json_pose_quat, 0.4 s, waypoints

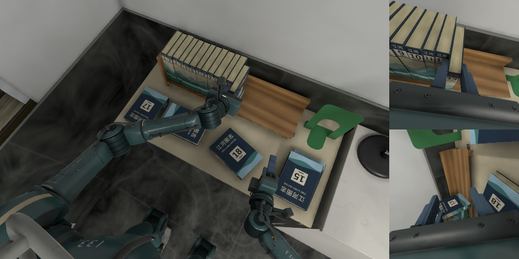R 514 -196 936, 92 12 -37, -36 -5 -93, 62. L 694 27 975, 85 0 -52, -1 -100 -1, 24. Base. Camera 263 -112 1695, 30 24 -92, 50 -87 -7
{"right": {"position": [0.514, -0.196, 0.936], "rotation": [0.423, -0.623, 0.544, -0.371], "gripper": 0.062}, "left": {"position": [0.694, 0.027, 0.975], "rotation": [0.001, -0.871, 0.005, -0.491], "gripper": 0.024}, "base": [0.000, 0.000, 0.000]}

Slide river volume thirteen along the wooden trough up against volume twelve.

{"left": {"position": [0.695, 0.028, 0.970], "rotation": [0.003, -0.871, 0.002, -0.490], "gripper": 0.036}}
